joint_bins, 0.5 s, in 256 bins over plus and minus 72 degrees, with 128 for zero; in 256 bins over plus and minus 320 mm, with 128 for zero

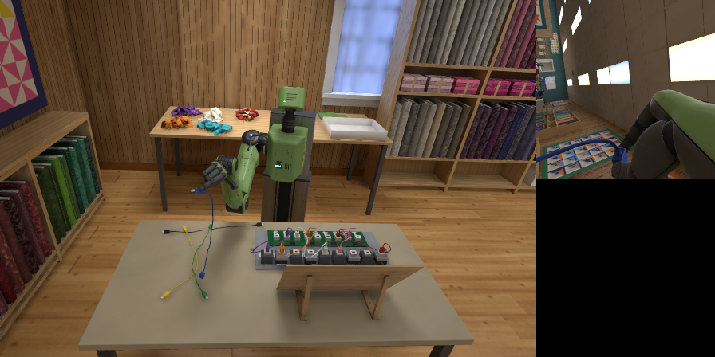R joints 55 -2 102 -53 -45, 724 -167 1289, 89 -40 -23, 43 56 70, 6, tips 15 31 124, 16 59 125, 7 45 63, -10 43 56. Torso joints 650. Base. Camera 1527 187 1801, -87 -16 -47, -21 98 6

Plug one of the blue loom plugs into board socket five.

132 122 134 131 128 0 129 128 128 128 128 128 128 128 128 128 128 128 128 128 128 128
